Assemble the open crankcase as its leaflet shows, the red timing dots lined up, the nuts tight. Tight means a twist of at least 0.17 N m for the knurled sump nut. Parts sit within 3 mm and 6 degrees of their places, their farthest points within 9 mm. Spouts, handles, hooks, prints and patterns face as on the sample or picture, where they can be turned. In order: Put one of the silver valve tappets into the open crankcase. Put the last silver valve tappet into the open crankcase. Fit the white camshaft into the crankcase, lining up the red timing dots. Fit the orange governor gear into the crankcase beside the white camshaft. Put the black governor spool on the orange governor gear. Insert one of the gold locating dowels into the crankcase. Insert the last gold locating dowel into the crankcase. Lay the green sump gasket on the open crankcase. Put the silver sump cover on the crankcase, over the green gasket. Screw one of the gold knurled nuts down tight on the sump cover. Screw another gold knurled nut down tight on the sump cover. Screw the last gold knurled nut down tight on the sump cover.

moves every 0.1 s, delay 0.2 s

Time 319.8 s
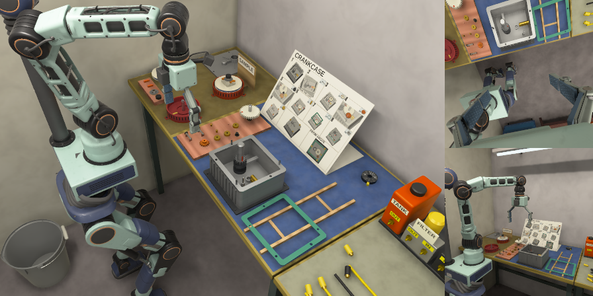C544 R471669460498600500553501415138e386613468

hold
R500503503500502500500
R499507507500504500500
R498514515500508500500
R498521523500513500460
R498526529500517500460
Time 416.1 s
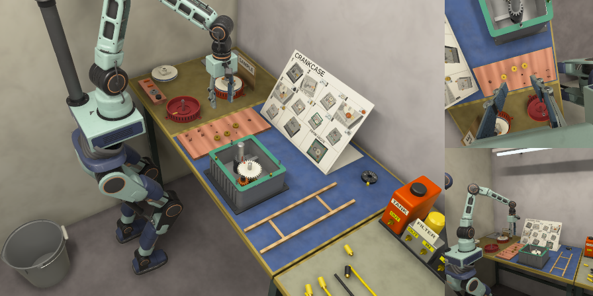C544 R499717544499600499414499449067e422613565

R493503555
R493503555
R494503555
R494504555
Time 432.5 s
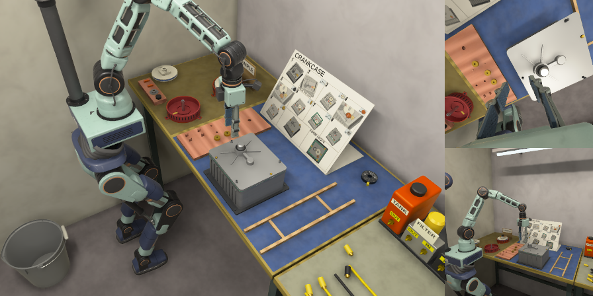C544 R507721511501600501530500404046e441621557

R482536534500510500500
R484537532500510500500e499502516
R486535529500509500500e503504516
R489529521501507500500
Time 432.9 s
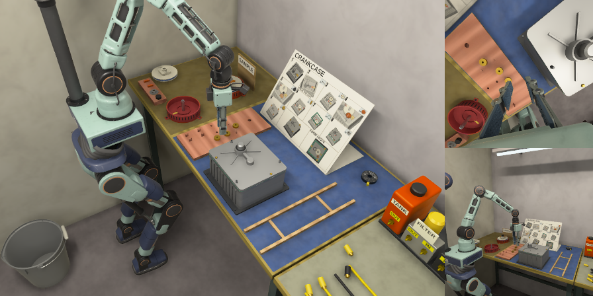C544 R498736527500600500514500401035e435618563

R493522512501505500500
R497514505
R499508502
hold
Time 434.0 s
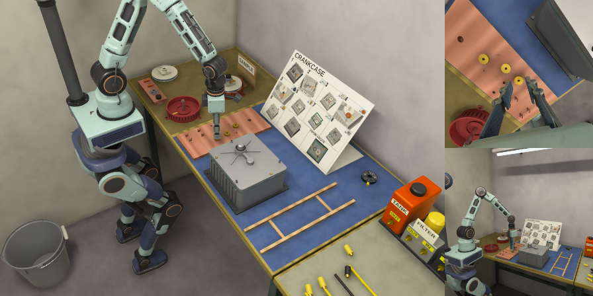C544 R494749535500600500505500400035e438620568

R500511500
R500510500
R500507500
R500503500
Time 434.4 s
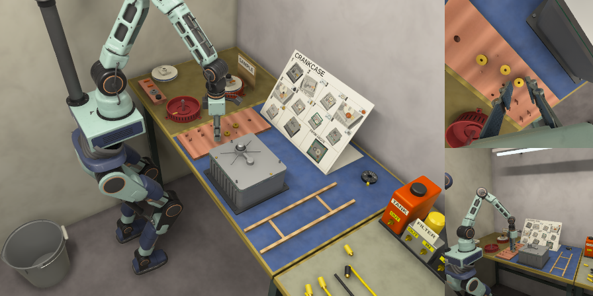C544 R495752535500600500505500400035e440622568

hold
hold
R500500500500500500479
hold
hold
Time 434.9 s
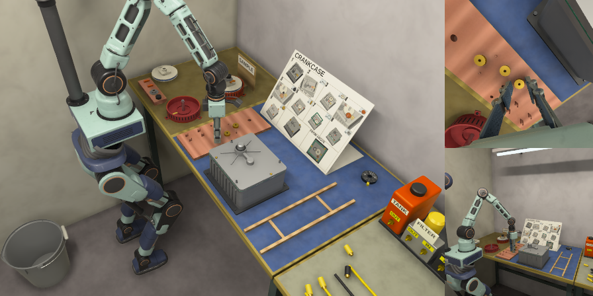C544 R495754535500600500505500400035e442623568

hold
hold
hold
hold
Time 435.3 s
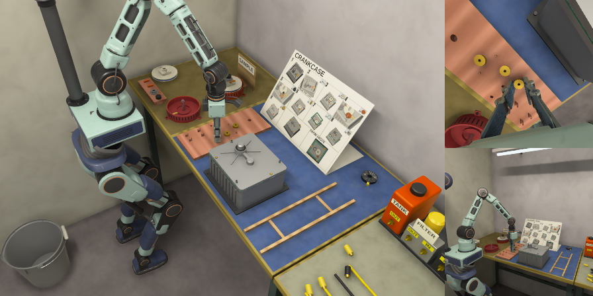C544 R495754535500600500505500400024e442623568

hold
hold
hold
R500496500
R500491500500499500500
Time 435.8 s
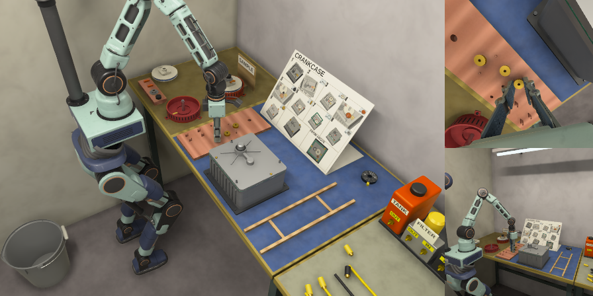C544 R495754535500600500505500400023e442623568

R500484499500496500500
R501480498500493500500
R503478496500488500500
R504479493500484501500
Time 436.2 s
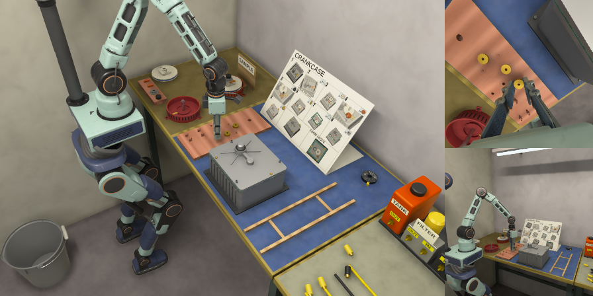C544 R495749534500600500509500400023e439621568

R505481489500482501500
R507481486500481500500
R507482486500481500500
R507482486500481500500
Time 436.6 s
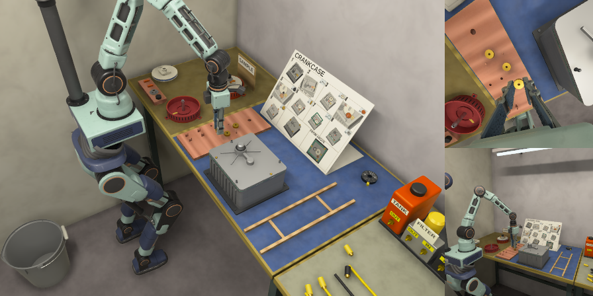C544 R497740531500600500532500405023e435618564

R508482486500481500500
R507482486500481500500
R507482485500482501500e501500496
R507482485500482501500
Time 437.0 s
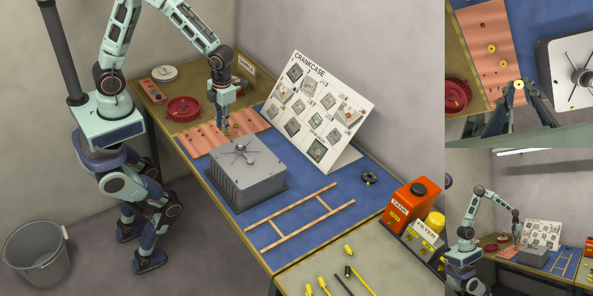C544 R500732525500600501558501418023e433617560

R508483485500481500500
R508486483500481500500
R509489482500482500500
R510491481500482500500
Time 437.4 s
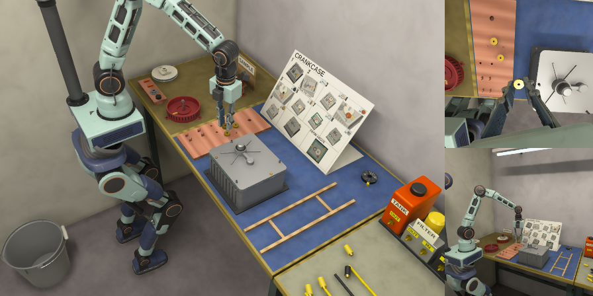C544 R503724518500600501578501438023e434617557

R510493481500482500500
R509495482500484500500
R507501487500488500500
R504504492500492499500
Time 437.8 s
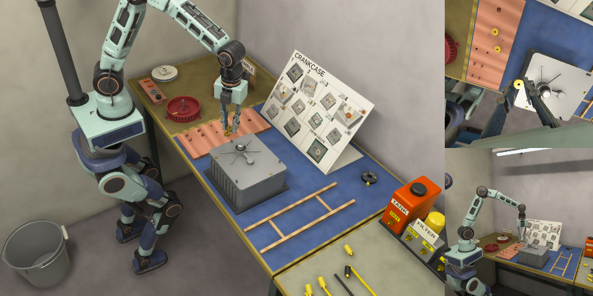C544 R507721510499600501592501461023e438619553

R502506497
R500505499
R500503500499500500500
R500501500
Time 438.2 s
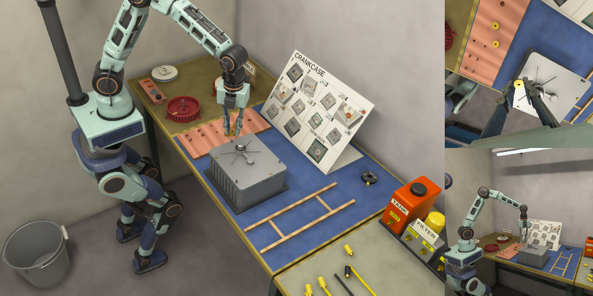C544 R509723507500600502596501470023e441620551

hold
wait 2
R499502499
R499505498
R499508496
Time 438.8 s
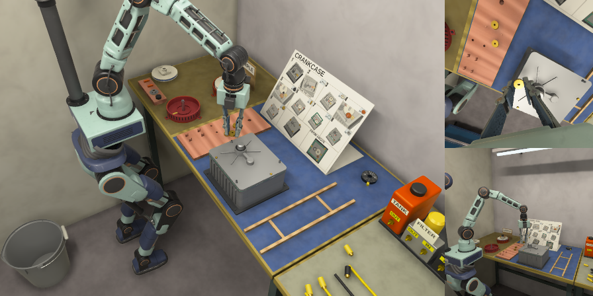C544 R509723507500600501596501471023e441620551

R499509496501501500500
R499508497
R499506499500500500500
R500506500
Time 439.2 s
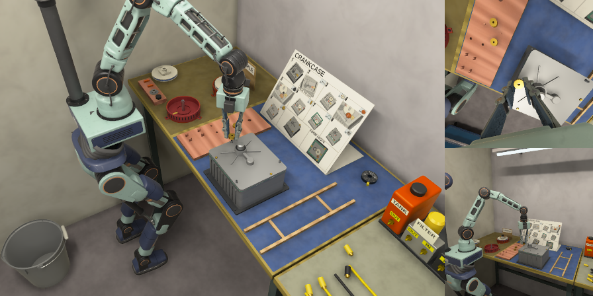C544 R508726506500600502595501470023e442621550

R500506500
R500505500
R500504500
hold
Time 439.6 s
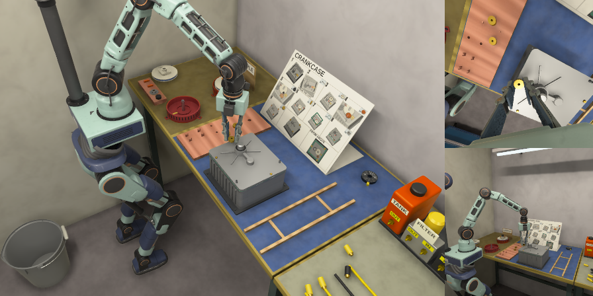C544 R508729505500600502595501470023e443622550

hold
R500502501500515501500
R500502501500532501500e506504510
R500502501500544500500
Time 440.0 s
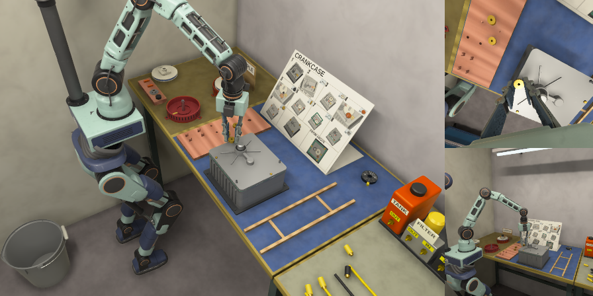C544 R508729505500600502595501470023e444622550

R500502500500551500500
R500502500501555501500
R499501500501556500500e510508516
R499501501500556500500
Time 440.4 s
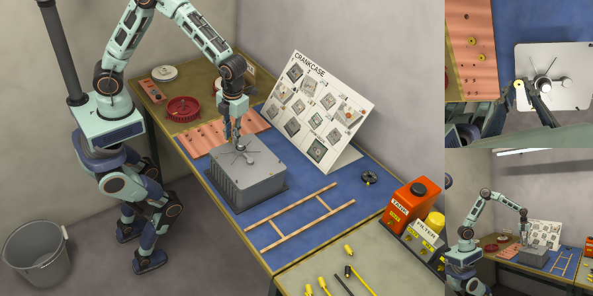C544 R508729505500600501562501422023e446623554

R499501501500555500500
R499501500501555500500
R499501500501556500500
R499500500501556500500e512512517
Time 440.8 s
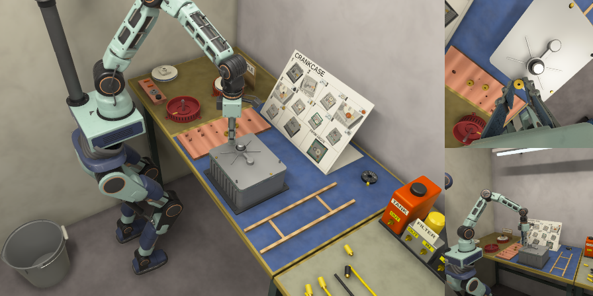C544 R508730505500600501486501401023e449626561

R499500501501555500500
R499500501500556500500
R499500501500556500500
R499499500500556499500e512516516
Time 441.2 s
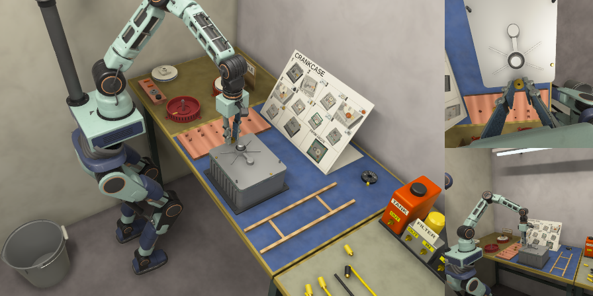C544 R508730505500600501418500443023e454631567

R499499501500555499500
R499499501500556499500
R499499501500556499500e511519514
R499499501500555499500
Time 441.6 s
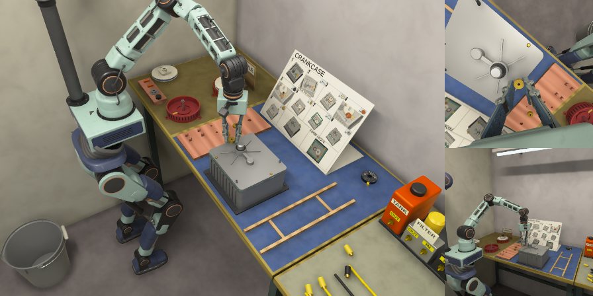C544 R508730505499600501402499521023e459638574

R499498501499554499500
R499498501499548499500e509517511
R499498501499536499510
R499498501499507500509
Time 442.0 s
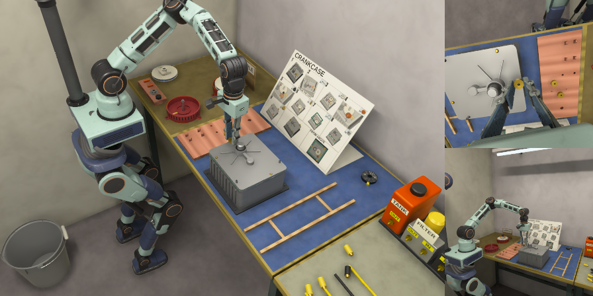C544 R508730505499600502449498586023e464646578

R499499501499480500500
R500500500500461500500e492486495
R500500500500451500500
R500500499500448500500
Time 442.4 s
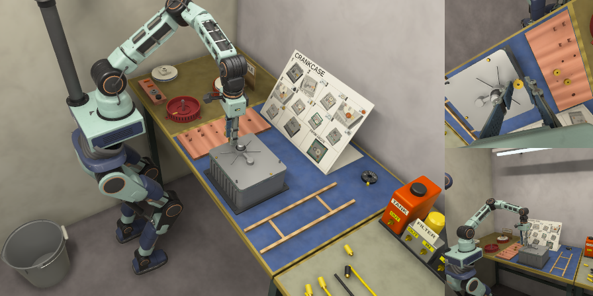C544 R508729505499600501463499593032e465647580

R500500499500448500500e489483489
R500500499500448500500
R500500501500448500500
R500500500500448500500e489485487
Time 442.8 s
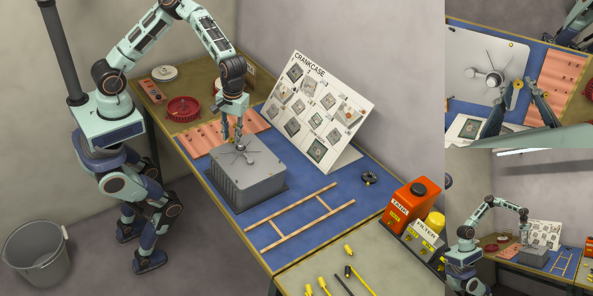C544 R508730505500600501409499542032e460640575

R500500500500448500500
R501500500500448500500
R500500500500448500500e490488485
R500500500500448500500
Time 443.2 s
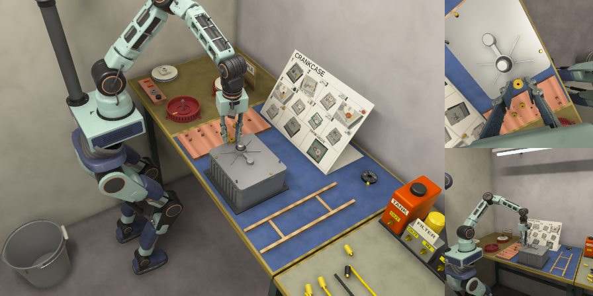C544 R508730505500600501406500466032e455633569

R500500500500448500500
R500500499500448500500
R500500500500448500500e493493487
R501500500500448500500
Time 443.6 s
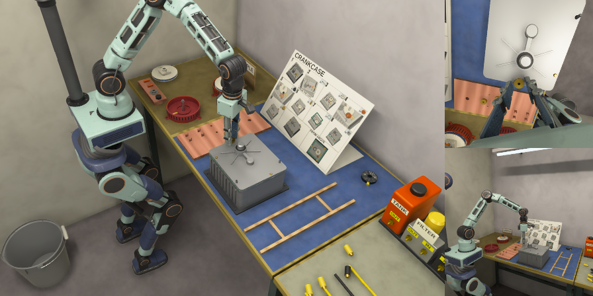C544 R508730505500600502457501410032e451627562

R500500500500448500500
R500500500500448500500
R500500500500448500500
R500500500500448500500e495496490
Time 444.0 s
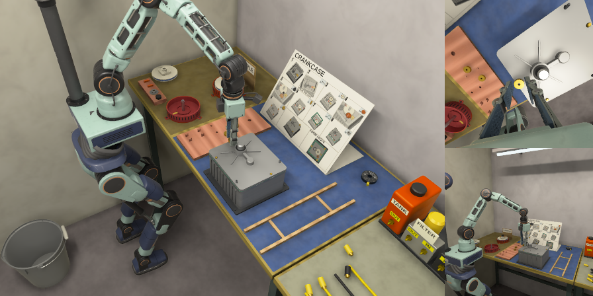C544 R508730505500600502532502405032e447624556

R500500500500448500500
R500500501500448500500
R500500500500448500500
R500500499500448500500
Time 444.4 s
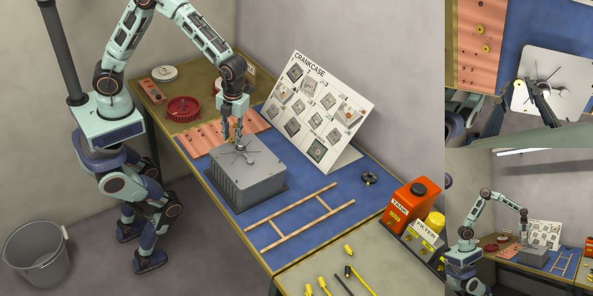C544 R508729505499600502590501456032e445622551

R500500500500449500500
R500501500500455500500
R500500500500467500481
R500500500500494500500e500500502
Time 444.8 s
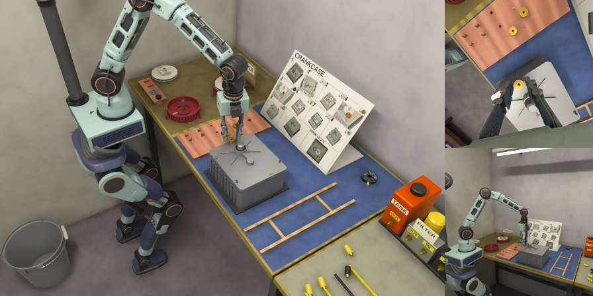C544 R508729505499600502595501531032e442621546

R500500500500521500500
R500500501500540500500
R500500501500549500500
R499500501500552500500
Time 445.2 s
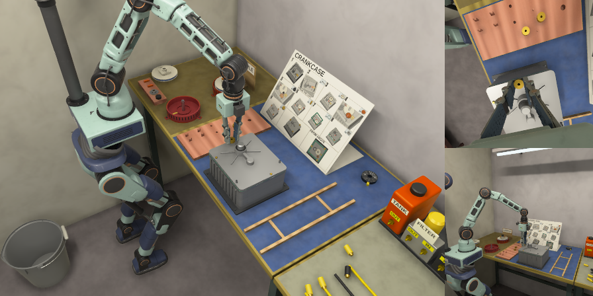C544 R508729505499600501590500543023e442621546

R500500501500552500500e506503513
R500500501500552500500
R500500501500552500500
R500500501500552500500
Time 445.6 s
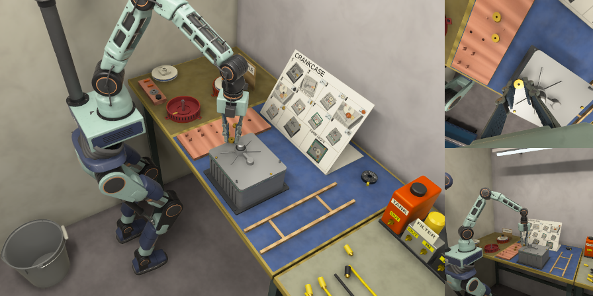C544 R508730505499600502595501470022e444622550

R500500501500552500500
R500500501500552500500e507506515
R500500501500552500500
R500500501500552500500
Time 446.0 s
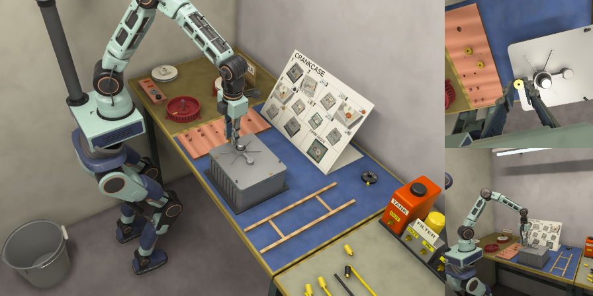C544 R508730505499600502547502412022e447624555

R500499501500552500500
R500499501500552500500e509510517
R499499501500552500500
R499499501500552500500
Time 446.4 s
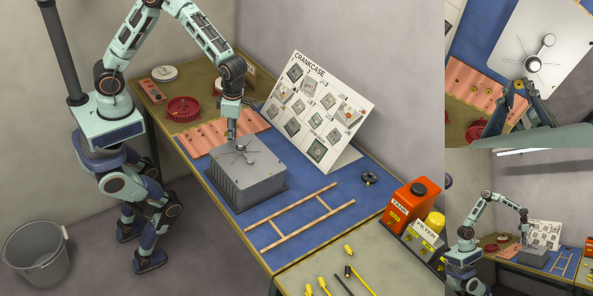C544 R508730505500600502471502404022e450627561

R499499500500553500500
R499499500500552500500e512514517
R499499501500551500500
R499499501500552500500
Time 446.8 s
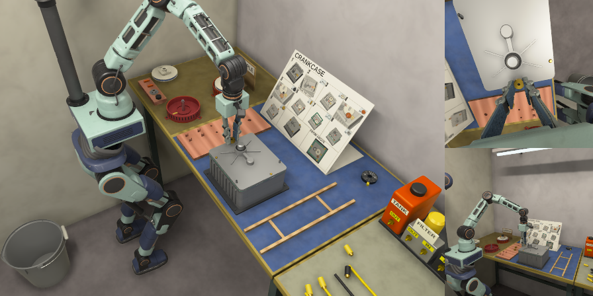C544 R508730505500600502412501453022e454631568

R499499501500549500500
R499498501500531500500
R499498500500511500500
hold
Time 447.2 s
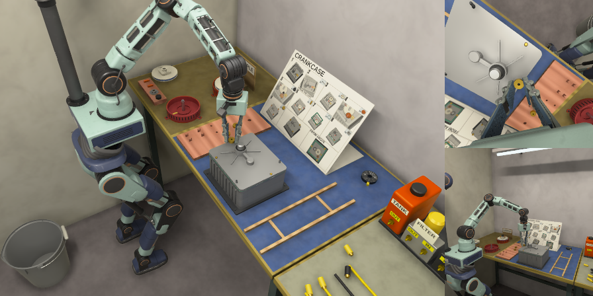C544 R508730505500600501404500526022e459638574

hold
R499498501500521500500e506509508
R499498501500542500500
R499498501500551500500
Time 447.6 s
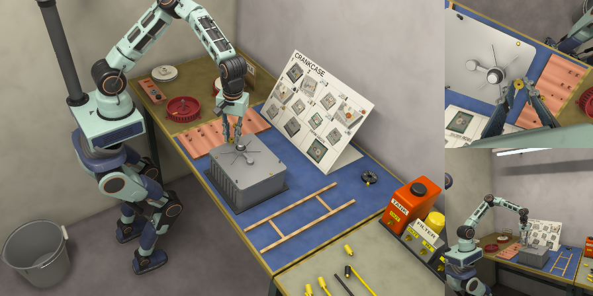C544 R508730505500600501407500536022e460639574

R499498501500550500500
R499498501500545500500e509518510
R499498501500537500500
R499498501500521500500
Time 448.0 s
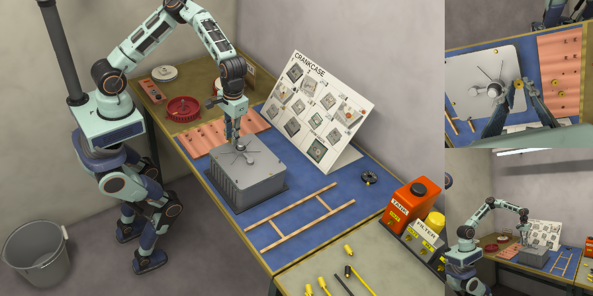C544 R508730505500600501450499587022e464645579

hold
hold
R499498501500485500510
R499498501500470500500
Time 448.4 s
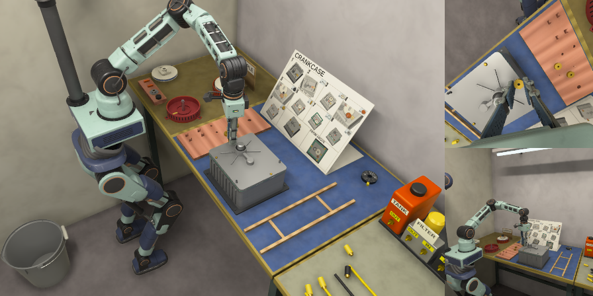C544 R509730505500600501483499599022e466650581

R499499500500458500500e492486494
R500501499500451501500
R500501499500448501500
R500499499500448500500
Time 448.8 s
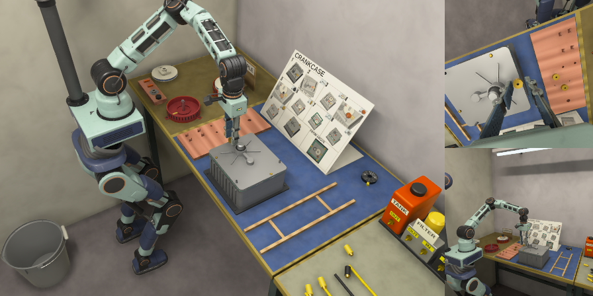C544 R508730506500600501448499585033e464646579

R500499500500448500500e488483489
R500500500500448500500
R500501500500448500500
R500500499500448500500e489485486
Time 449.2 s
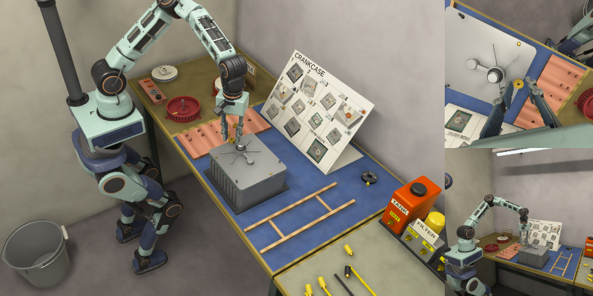C544 R508730505500600501403499524033e459638574

R500500500500448500500
R500500500500448500500
R500500500500448500500e490489486
R500500500500448500500
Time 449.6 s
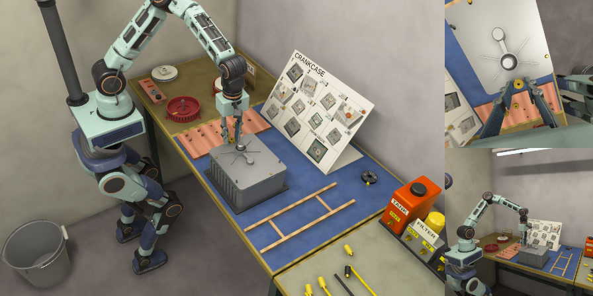C544 R508730505500600501414500449033e454631568

R500500500500448500500
R500499499500449500500
R500500500500448500500e493494487
R500500501500448500500
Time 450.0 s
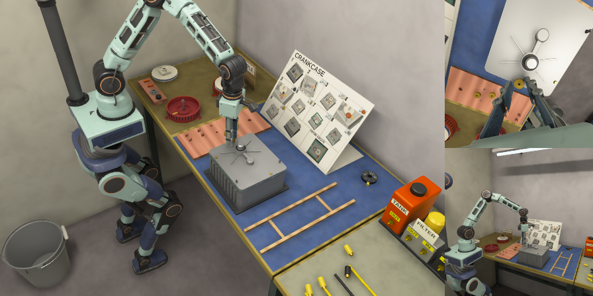C544 R508730505500600501475501403033e450627561

R500500501500448500500
R500500499500448500500
R500500499500448500500
R500500500500448500500e496497491
